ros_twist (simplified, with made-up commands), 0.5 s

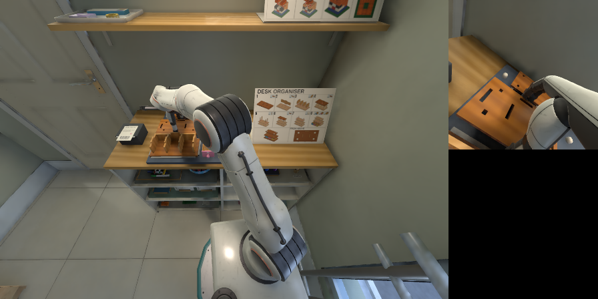R 729 333 61, 0 -1 -100, 99 -11 0, 118, tips 21 -3 177, 34 136 178, 9 136 178, -14 58 81, -31 58 73. Base. Camera 19 149 655, 64 -8 -77, -12 -99 0

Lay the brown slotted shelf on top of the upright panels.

twist: {linear: {x: -0.018, y: 0.001, z: 0.202}, angular: {x: 0.00, y: 0.00, z: 0.00}}
gripper: {position: 0.103}
thumb: {thumb_x: 0.000, thumb_y: 0.000, thumb_z: 0.000}
index: {index_x: 0.000, index_y: 0.000, index_z: 0.000}
middle: {middle_x: 0.000, middle_y: 0.000, middle_z: 0.000}
ring: {ring_x: 0.000, ring_y: 0.006, ring_z: -0.005}
little: {little_x: -0.001, little_y: 0.003, little_z: -0.002}
cmd_vel: {linear: {x: 0.000, y: 0.000}, angular: {z: 0.000}}
